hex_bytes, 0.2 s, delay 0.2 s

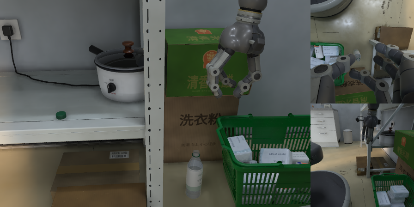R 201 327 705, -17 98 -12, -98 -17 -4, 40, tips 0 -27 176, 30 37 178, 0 37 178, -30 -18 161. Camera 881, 0 47 88, 100 0 0

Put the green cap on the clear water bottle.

92F96E8F878F8079CFBD48008008008008008008008008008007F67E2
